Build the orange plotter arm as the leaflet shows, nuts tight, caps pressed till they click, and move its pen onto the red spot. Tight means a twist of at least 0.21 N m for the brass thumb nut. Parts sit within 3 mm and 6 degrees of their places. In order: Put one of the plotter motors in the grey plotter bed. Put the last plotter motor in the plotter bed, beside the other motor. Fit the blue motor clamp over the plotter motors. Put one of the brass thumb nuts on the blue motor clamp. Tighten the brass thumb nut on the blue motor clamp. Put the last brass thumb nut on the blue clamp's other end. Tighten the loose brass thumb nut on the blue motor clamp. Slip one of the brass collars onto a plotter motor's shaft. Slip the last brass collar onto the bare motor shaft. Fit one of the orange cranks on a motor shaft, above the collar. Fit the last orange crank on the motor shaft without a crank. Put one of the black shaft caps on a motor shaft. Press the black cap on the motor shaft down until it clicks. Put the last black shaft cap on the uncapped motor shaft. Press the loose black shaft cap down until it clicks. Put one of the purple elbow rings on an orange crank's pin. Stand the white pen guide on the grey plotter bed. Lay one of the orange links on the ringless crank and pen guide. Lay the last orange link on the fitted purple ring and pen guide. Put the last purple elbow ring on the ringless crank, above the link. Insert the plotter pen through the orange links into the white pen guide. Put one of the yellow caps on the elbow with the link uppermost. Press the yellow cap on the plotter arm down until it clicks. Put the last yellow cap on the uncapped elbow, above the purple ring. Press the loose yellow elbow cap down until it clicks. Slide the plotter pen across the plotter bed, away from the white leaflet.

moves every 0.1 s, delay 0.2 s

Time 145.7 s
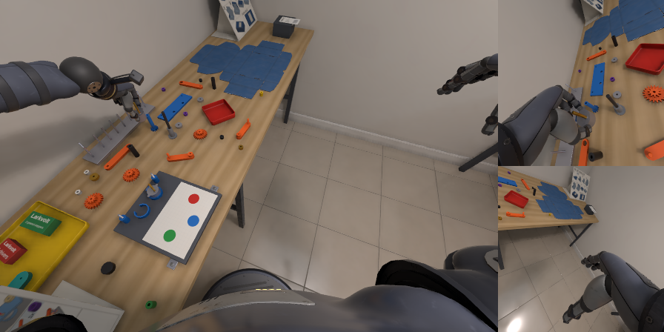C556 R607566327500600500487500599096t515488623i521606624m504606625r487607622l472604602e629517226 L409612376500600500515500401018t516477624i515432625m507455563r489457556l478458551e382537281

B489500500
B477500500
L501497497 B465500500
B456500500
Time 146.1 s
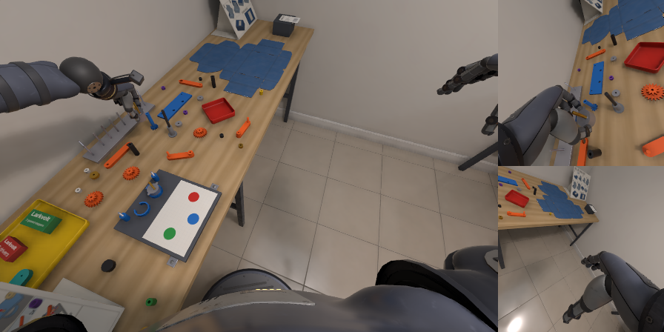C556 R607566327500600500487500599096t515488623i521606624m504606625r487607622l472604602e629516225 L409613375500600499515499401018t516477624i515432625m507455563r489457556l478458551e382537281

B448500500
B442500500
B438500500
B437500499
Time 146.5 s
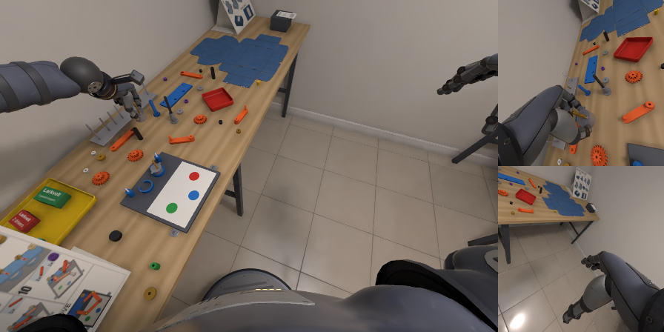C556 R607566327500600500487500599096t515488623i521606624m504606625r487607622l472604602e628517229 L409612376500600500515500401018t516477624i515432625m507455563r489457556l478458551e382537285

B438500499
B442500500
B449500500
B457500500
